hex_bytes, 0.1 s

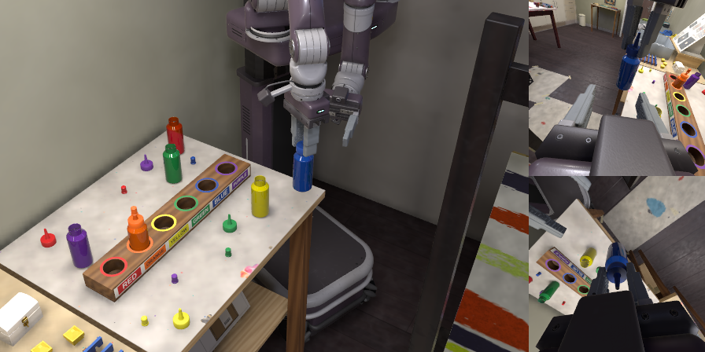R 83 740 1051, 0 100 0, 50 0 -86, 32. L 146 785 1150, -33 26 -91, -94 -1 34, 68. Base. Camera 997, 0 62 79, 100 0 0

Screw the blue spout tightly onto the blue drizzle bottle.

8748047DA8027FE580C3C800800800800800800462800800800
